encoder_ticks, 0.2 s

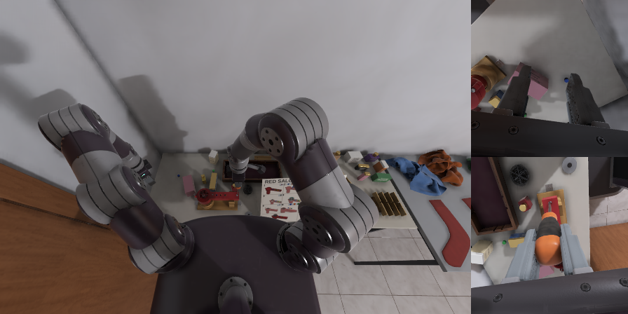R joints -34 11 35 108 -1 26 -55, 324 -12 1076, 0 -1 -100, -100 0 0, 29. L joints 38 36 20 101 0 24 -85, 362 422 1017, -1 -1 -100, 74 68 -1, 46. Torso joints 865. Base. Head 0 56. Camera 13 2 1729, 56 0 -83, 0 -100 0
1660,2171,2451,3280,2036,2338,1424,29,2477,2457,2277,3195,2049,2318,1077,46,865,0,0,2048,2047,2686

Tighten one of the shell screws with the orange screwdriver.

1660,2174,2447,3280,2036,2337,1101,18,2477,2457,2277,3195,2049,2318,1077,46,865,0,0,2048,2047,2685
